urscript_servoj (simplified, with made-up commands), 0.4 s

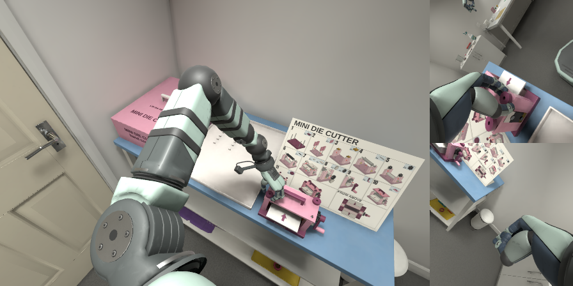R joints 148 23 -52 120 -48 -7 -61, 392 -412 244, -1 0 -100, 94 35 -1, 0, tips 18 37 68, 15 38 104, 5 37 62, -9 34 56. L joints 117 38 9 95 -12 -30 -104, 468 247 122, 1 0 -100, -17 99 -1, 24, tips 12 -21 104, 20 -57 106, 5 -58 106, -9 -34 55. Torso joints 841. Base. Head 54 46. Camera 101 66 756, 40 57 -72, 81 -58 0
right: servoj([2.5756, 0.4088, -0.9025, 2.0858, -0.8340, -0.1143, -1.0637])
right: rq_move(255)
right: set_thumb([0.018, 0.037, 0.068])
right: set_index([0.015, 0.038, 0.104])
right: set_middle([0.005, 0.037, 0.062])
right: set_ring([-0.009, 0.034, 0.056])
left: servoj([2.0468, 0.6651, 0.1575, 1.6578, -0.2140, -0.5291, -1.8095])
left: rq_move(179)
left: set_thumb([0.012, -0.021, 0.104])
left: set_index([0.020, -0.057, 0.106])
left: set_middle([0.005, -0.058, 0.106])
left: set_ring([-0.009, -0.034, 0.055])
set_torso([0.841])
set_base([0.000, 0.000, 0.0000])
set_head([0.9480, 0.7990])

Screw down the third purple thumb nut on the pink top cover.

right: servoj([2.5731, 0.4078, -0.8989, 2.0832, -0.8324, -0.1136, -1.0603])
right: set_thumb([0.019, 0.037, 0.067])
right: set_index([0.014, 0.039, 0.104])
left: servoj([2.0687, 0.6911, 0.1540, 1.7122, -0.1995, -0.4254, -1.7357])
left: rq_move(237)
left: set_thumb([0.013, -0.027, 0.104])
left: set_index([0.019, -0.051, 0.105])
left: set_middle([0.005, -0.053, 0.104])
left: set_ring([-0.009, -0.033, 0.056])
set_base([0.000, 0.000, 0.0001])
set_head([0.9466, 0.7993])
